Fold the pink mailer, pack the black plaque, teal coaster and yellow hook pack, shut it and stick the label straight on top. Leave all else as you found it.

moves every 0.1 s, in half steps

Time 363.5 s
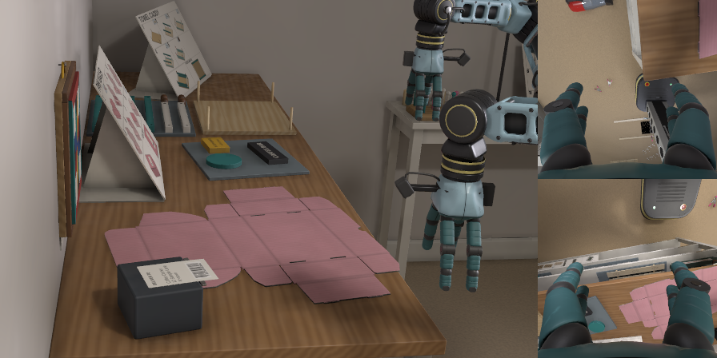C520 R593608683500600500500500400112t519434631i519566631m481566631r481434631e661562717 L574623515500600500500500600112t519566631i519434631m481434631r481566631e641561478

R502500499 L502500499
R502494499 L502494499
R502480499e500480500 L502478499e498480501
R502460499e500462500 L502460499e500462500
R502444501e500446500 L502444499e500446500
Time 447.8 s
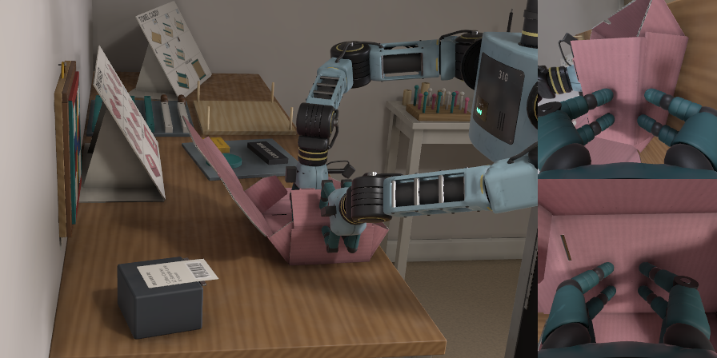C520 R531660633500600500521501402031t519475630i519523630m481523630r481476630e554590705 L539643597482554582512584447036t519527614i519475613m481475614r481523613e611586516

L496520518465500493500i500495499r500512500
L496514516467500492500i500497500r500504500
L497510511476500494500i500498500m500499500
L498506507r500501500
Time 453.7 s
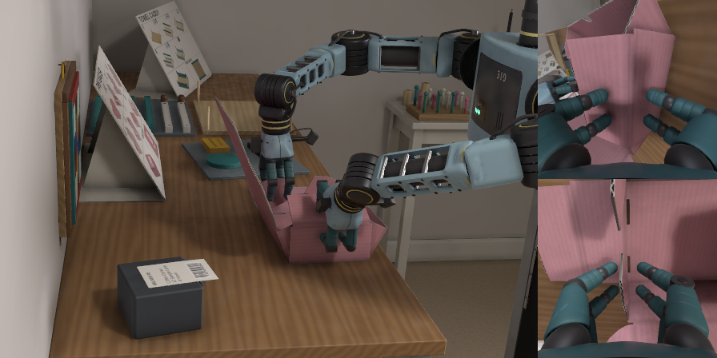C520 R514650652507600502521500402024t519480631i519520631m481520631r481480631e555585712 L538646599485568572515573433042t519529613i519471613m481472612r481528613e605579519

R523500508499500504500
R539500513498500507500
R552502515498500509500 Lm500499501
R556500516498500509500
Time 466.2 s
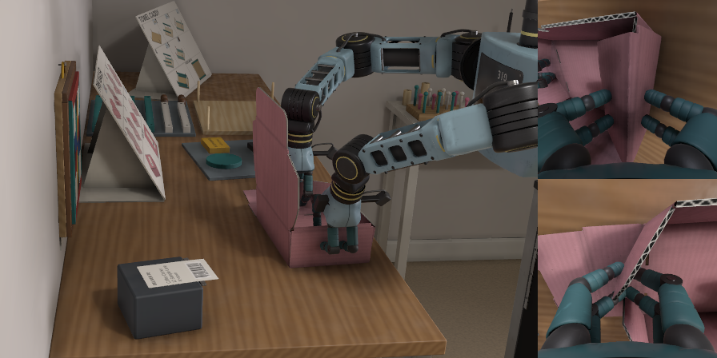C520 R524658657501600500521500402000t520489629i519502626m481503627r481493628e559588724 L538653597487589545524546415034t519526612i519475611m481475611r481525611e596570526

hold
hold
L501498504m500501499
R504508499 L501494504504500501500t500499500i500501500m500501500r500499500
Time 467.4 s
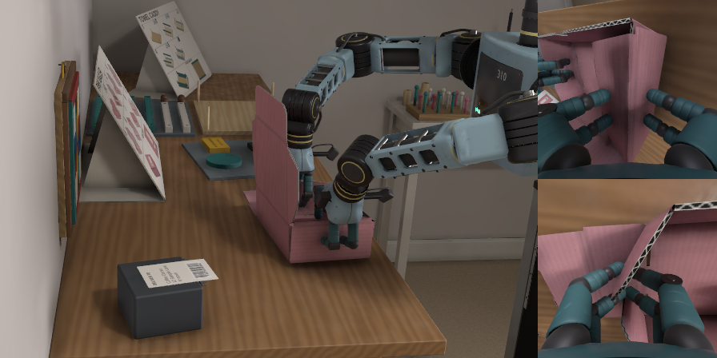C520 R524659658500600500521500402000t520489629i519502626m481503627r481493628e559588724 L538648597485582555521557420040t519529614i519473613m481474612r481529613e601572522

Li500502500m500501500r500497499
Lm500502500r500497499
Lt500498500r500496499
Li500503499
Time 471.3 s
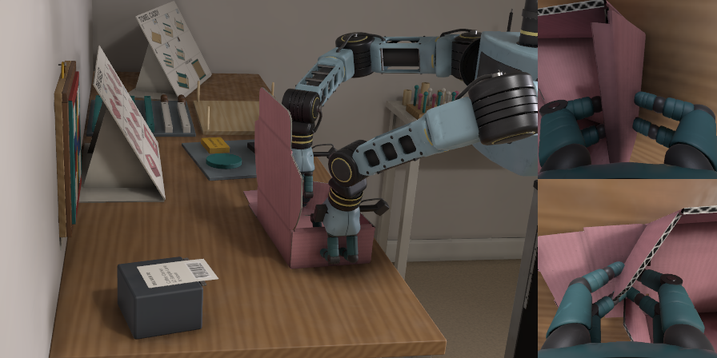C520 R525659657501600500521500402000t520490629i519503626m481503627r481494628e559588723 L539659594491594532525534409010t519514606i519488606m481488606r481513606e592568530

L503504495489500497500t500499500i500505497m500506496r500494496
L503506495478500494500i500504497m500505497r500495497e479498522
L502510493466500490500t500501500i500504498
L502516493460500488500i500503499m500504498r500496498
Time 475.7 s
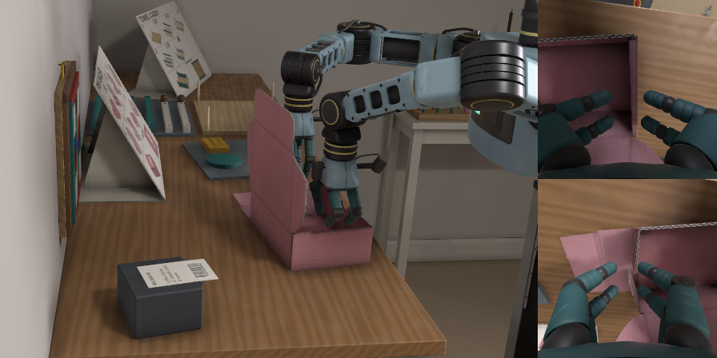C520 R522638654500600497527497404026t519479631i519521631m481521631r481479631e559580724 L539642593499600503527503404034t519525610i519475610m481475609r481525609e588558539

hold
hold
hold
hold
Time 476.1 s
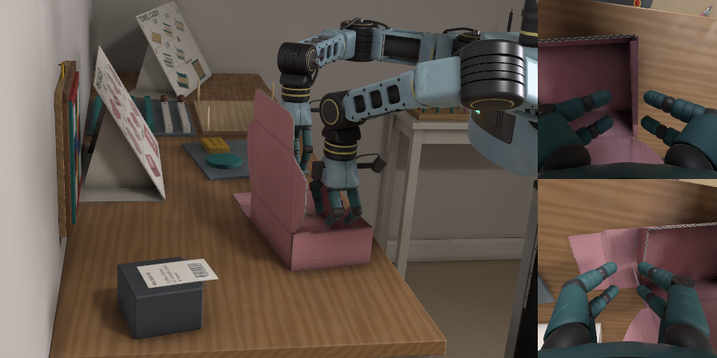C520 R521635658501600493527493404026t519479631i519521631m481521631r481479631e561580727 L539643593499600503527503404034t519525610i519475610m481475609r481525609e588558539

hold
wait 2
L504500499
hold
hold
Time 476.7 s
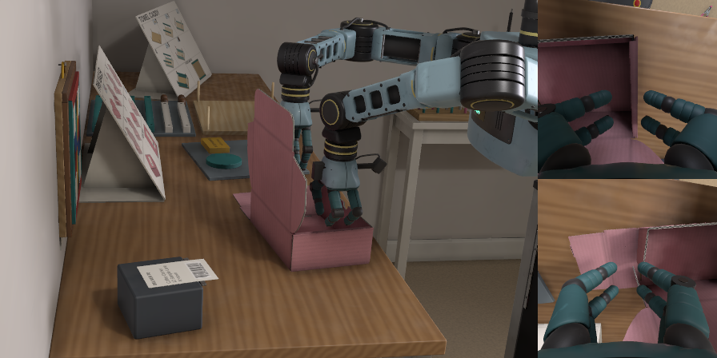C520 R521635658501600493527493404026t519479631i519521631m481521631r481479631e561580727 L539643593499600503527503404034t519525610i519475610m481475609r481525609e588558539

hold
R502498501t500499500
Rt500493502i500506502m500506502r500493502
Rt500481503i500521504m500521504r500479504
Rt500465502i500534503m500534502r500468503
Rt500463499i500536500m500536499r500461499
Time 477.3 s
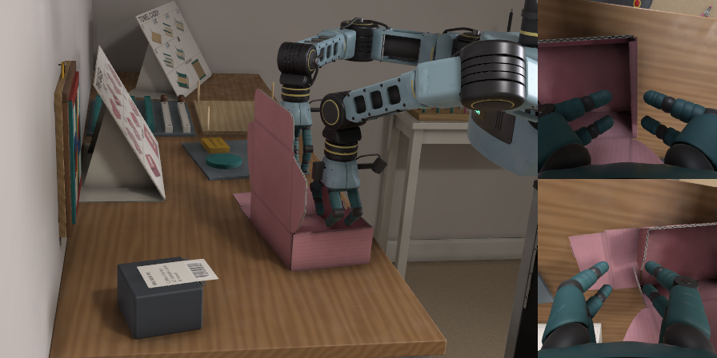C520 R522635658501600493527493404058t519462634i519537634m481537635r481464634e561580727 L539643593499600503527503404034t519525610i519475610m481475609r481525609e588558539

Ri500527498m500528497r500470497
Rt500486497i500518497m500518497
Ri500509497
hold
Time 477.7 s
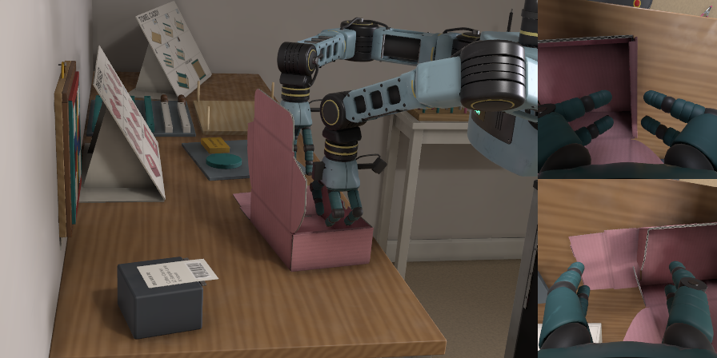C520 R521635658501600493527493404112t519435632i519564632m481565632r481435632e561580727 L539643593499600503527503404034t519525610i519475610m481475609r481525609e588558539

R502500501t500505500i500496499m500495499r500505499 L503498503
R498504507498498499500t500511500i500489500m500488500r500511500 L496500518500498500500
R491508513495498497500t500511500i500488500 L488502534498496501500
R483510521493496496500t500510499i500489499m500490499r500511499 L480504551496492499500
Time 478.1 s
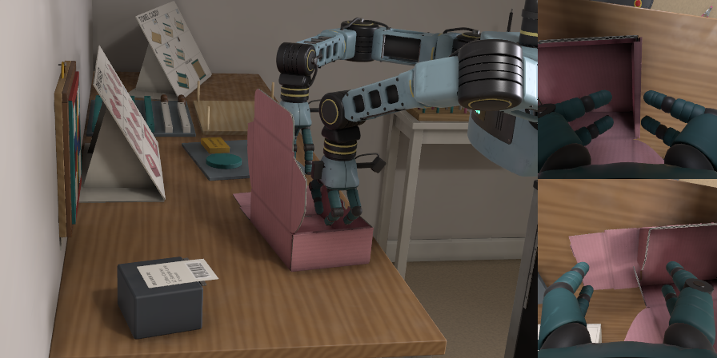C520 R521635658502600492527492404097t519444632i519557632m481557632r481443632e561580728 L539643594499600503528503404034t519525610i519475610m481475609r481525609e586558540

R478512527491496496500t500510499i500490499m500490499r500510499 L477506560496490499500
R475512529489494497500t500511498i500489498m500490500r500510500 L479508561496492499500
R475514531489494497500t500502500i500496500m500497500r500503500 L483512554498494501500
R475516529486494495500t500509500i500486500m500487500r500513500 L488522540
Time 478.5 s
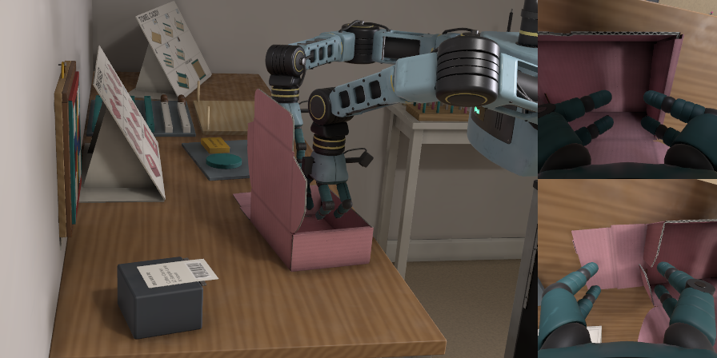C520 R517638663504599487530486406074t519455630i519546630m481547631r481453631e562582730 L535644604500600500532500405034t519525610i519475610m481475609r481525609e580559549

R478518527486496495500t500503500i500495500m500498500r500502500 L493536527
R483520521486498495500t500511499i500486499m500488500r500512500 L494554518
R488524516487498497500t500499499i500503499m500501498r500499498 L497568511
R494530508484498496500i500504499 L500574508500500500500
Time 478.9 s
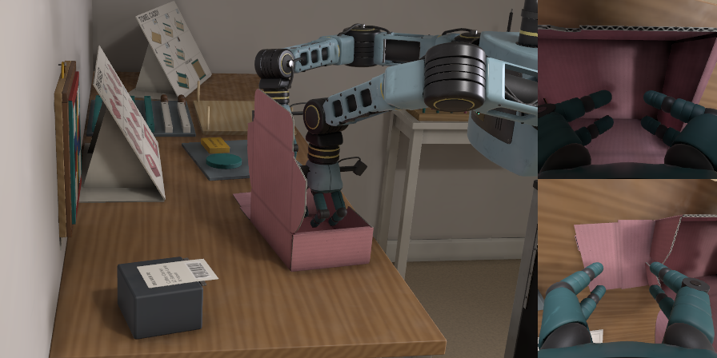C520 R514641666508598479531478408058t519462630i519536630m481539631r481461631e564584732 L534651608500600500533500406034t519525610i519475610m481475609r481525609e577563554

R499538502484500496500 L502572506
R503548497482500494500 L501566504
R504552493482500494500 L502556499
R506550490484500494500 L502546499
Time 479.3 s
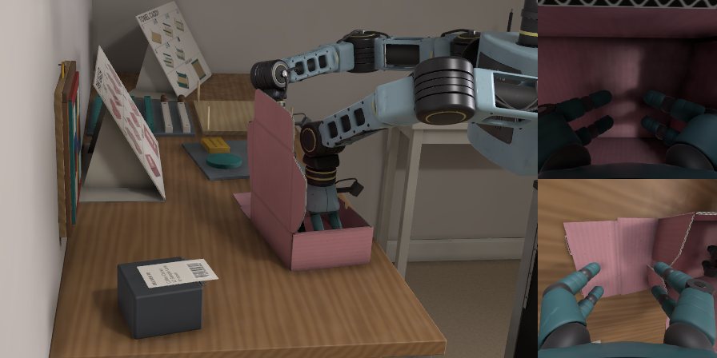C520 R513648666511595471531469410068t519457630i519542630m481543630r481457630e565588733 L533662608501600500533500405034t519525610i519475610m481475609r481525609e575569556

R509540485486500495500 L504534499
R512526474 L502522499
R514514461
R515508455e489500482 Li500499501m500499501r500501501
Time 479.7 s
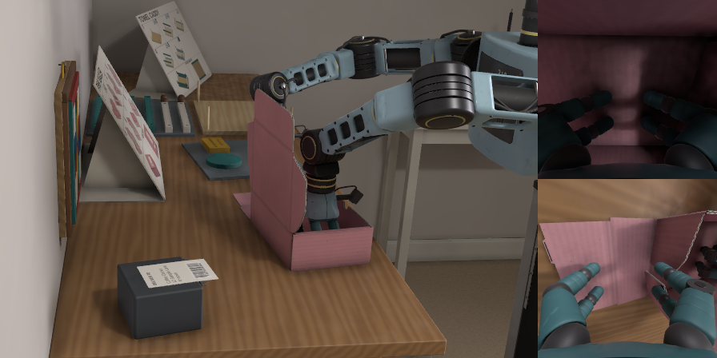C520 R515653663513593465530463412069t519457630i519542629m481543630r481457629e565591732 L533665608500600500533500406033t519525609i519476609m481475609r481525609e574571557

R515504455 Lt500501501
R508500475
R501498496 Li500498502
R494498518 Lt500502502m500498502
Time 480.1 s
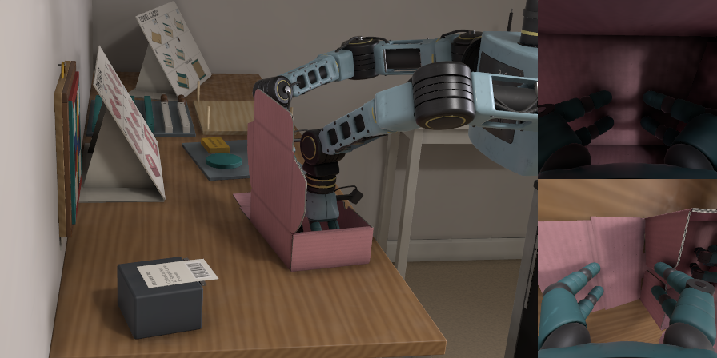C520 R517653658513593465530463412069t519457630i519542629m481543629r481457629e563591730 L533665608500600500533500406033t519525609i519475609m481475609r481525609e574571557

R488498534t500502495i500496493m500496493r500504493 Lr500502502
R483500546502500501500t500514484i500486483m500485483r500515483
R479502555t500514483
R479504561507500502500t500505497i500498500m500498500r500502500 Li500497502
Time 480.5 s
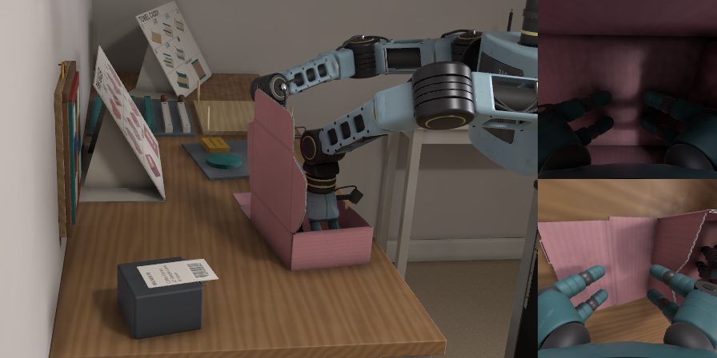C520 R514653664512593465530463412047t519469618i519532618m481532618r481468618e565591732 L533665608500600500533500406033t519525609i519476609m481475609r481525609e574571557

R478506566509500504500t500502498i500494497m500494497r500506497 Li500497503m500498503
R478506564509500504500t500500499i500499499m500499499r500501499 Lt500502503m500497503r500502503
R480508557509500502500t500507494i500490493m500490493r500510493 Lr500503503
R485510543t500510494i500487492m500487492r500513492 Lt500503503
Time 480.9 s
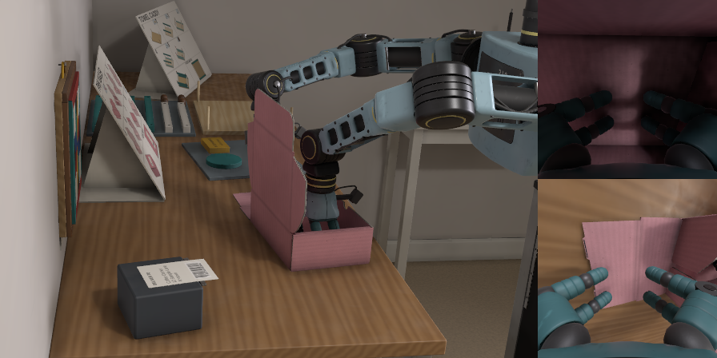C520 R511654674511595469531467411040t519471615i519528616m481528616r481472616e566590735 L533665609500600500533500406033t519525609i519476609m481476609r481525609e574571557

R490514532504500501500t500501497i500500496m500500496r500500496 Li500496503
R493516520t500500498i500500498m500500498r500500498
R495518514t500496499i500506499m500506499r500494499 Lm500496503
R496518509t500498500i500504500m500504500r500496500
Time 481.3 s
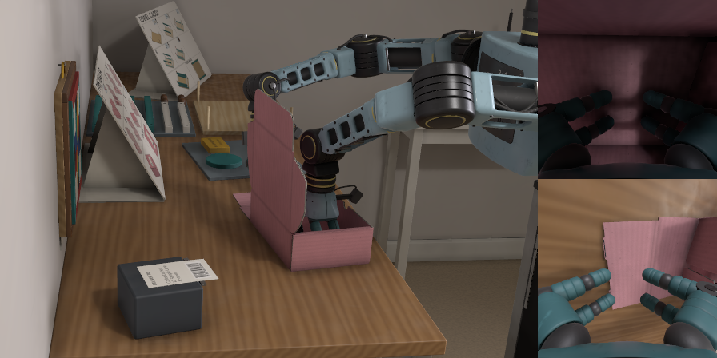C520 R509657679510595471531469410034t519474611i519525612m481524612r481476612e567591735 L533665609500600500533500406033t519525610i519476609m481476609r481525610e574571557

R498516507t500498501 Li500495503
R497510505
Lm500495503
Lr500503503
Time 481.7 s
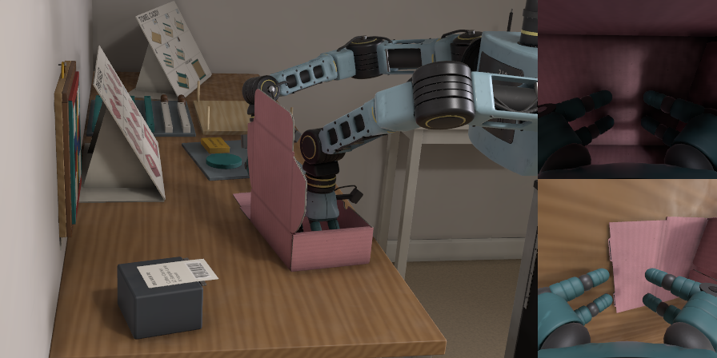C520 R509659680510595471531469410039t519472612i519527612m481527612r481473612e567592735 L533665609500600500533500406033t519525610i519476609m481476609r481525610e574571557

Li500494503
Lt500504503r500504503
hold
Li500494503m500494503
hold
R499500496 Lt500504502
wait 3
R501510496
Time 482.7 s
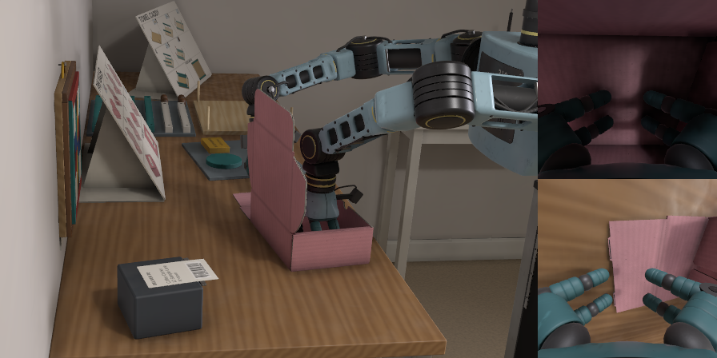C520 R509659680510595471531469410039t519472612i519527612m481527612r481473612e567592735 L533665609500600500533500406034t519525610i519475610m481475610r481525610e574571557

R500518494498500501500 Lr500504502
R502526491498500499500
R502524491 Li500494503
R504518491498500499500
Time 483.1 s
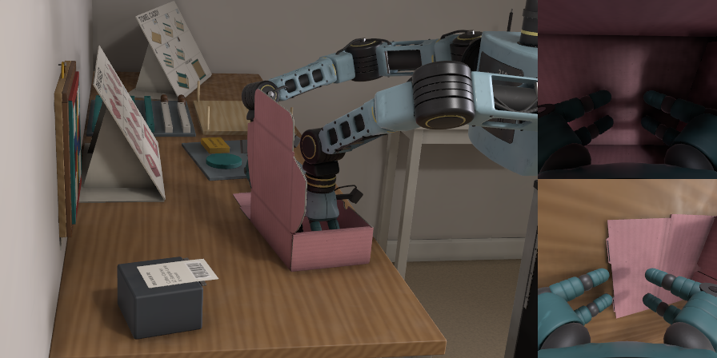C520 R509662679511595470531468410039t519472612i519527612m481527612r481473612e566593734 L533665609500600500533500406035t519525610i519475610m481475610r481525610e574571557

R503508489498500499500 Lm500494503
R503504487496500499500
R505502486
R503502487496500499500
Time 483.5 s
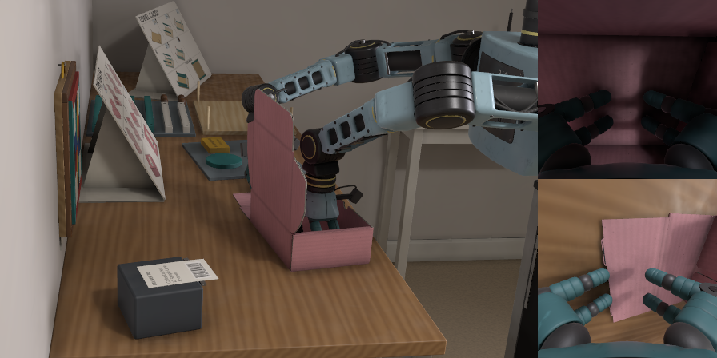C520 R509663678511594468531466411038t519473612i519527612m481527612r481473612e566594734 L533665609500600500533500406035t519525610i519475610m481475610r481525610e574571557

R503502489493500498500
R504500491486500495500
R502498491480500493500 L503516497
R502496491475498492500
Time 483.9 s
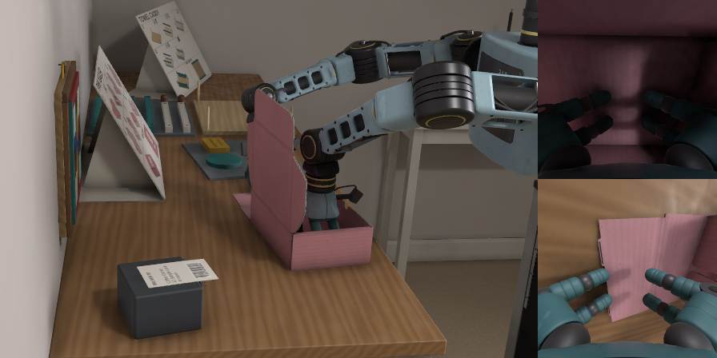C520 R509662677513592463530461413039t519472612i519527612m481527612r481472612e567594734 L533665609500600500533500406035t519525610i519475610m481475610r481525610e574571557

R502492491475498492500
R504486491481498492500
R503482489488500495500r500499500
R505478488496500499500
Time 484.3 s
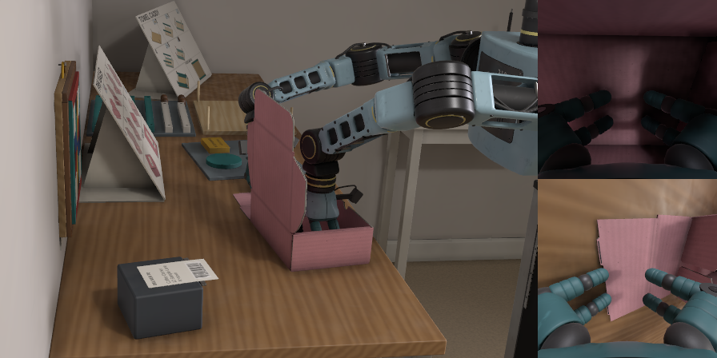C520 R509661677516587454528451417040t519471613i519527612m481527612r481471613e567595735 L533665609500600500533500406035t519525610i519475610m481475610r481525610e574571557

R505474486502500501500r500501499
R506470482511498503500
R508466477518498506500
R511462470525498508500
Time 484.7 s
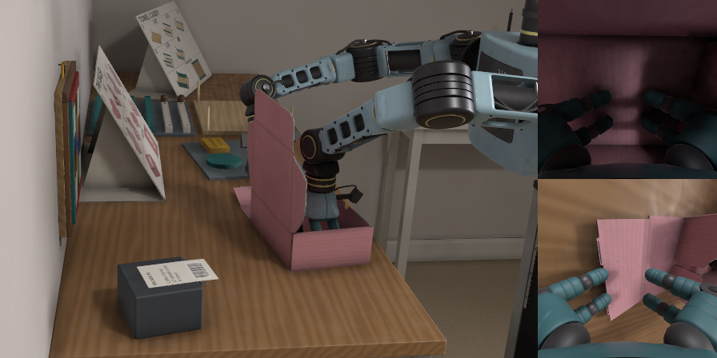C520 R510656676515590458529456415040t519471613i519527612m481527612r481471613e567593735 L533665609500600500533500406035t519525610i519475610m481475610r481525610e574571557

R513462463527500509500t500502498r500502498
R513464457530500511500
R516470452532498512500
R519478447536498511500
